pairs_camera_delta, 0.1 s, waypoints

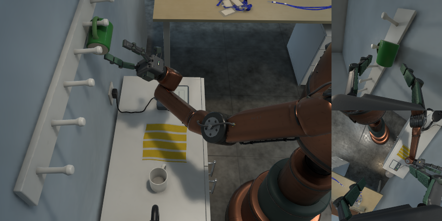R 249 -462 889, 2 58 81, -73 56 -39, 138. L -169 -206 1039, -72 -29 -63, -70 25 67, 98. Camera 2076, -2 -59 -81

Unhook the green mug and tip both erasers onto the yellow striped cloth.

R: position x=+0 y=+0 z=+0 | L: position x=-10 y=-4 z=-8 rotation rx=-0.1 ry=+0.2 rz=-0.1
